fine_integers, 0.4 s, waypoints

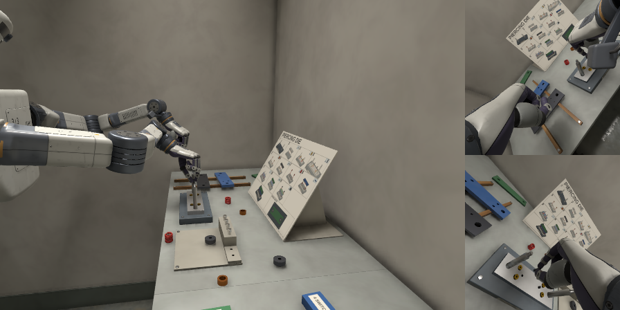R 609 127 888, 14 -21 -97, 98 -13 17, 0, tips 16 38 124, 17 55 125, 7 45 64, -10 42 58, -22 42 52. L 593 360 944, 0 0 -100, -88 47 0, 0, tips 35 -65 102, 21 -42 64, 6 -41 64, -10 -38 59, -22 -38 55. Base. Camera 431 -903 1209, 30 93 -22, 95 -31 0
60935,12715,88751,21911,18892,-449,0,1598,3829,12385,1671,5505,12502,668,4482,6445,-1036,4188,5769,-2164,4157,5237,59335,35992,94416,-16114,26968,2,0,3476,-6498,10183,2064,-4194,6356,584,-4057,6443,-977,-3775,5852,-2189,-3773,5464,0,0,0

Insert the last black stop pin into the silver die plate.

60565,12457,85810,21970,18382,2878,0,1710,4318,12253,1741,4964,12324,666,4490,6446,-1062,4211,5747,-2114,4153,5228,59335,35977,94416,-16115,26967,8,0,3404,-6602,10236,2067,-4191,6364,588,-4050,6436,-980,-3783,5831,-2151,-3769,5532,4,6,1
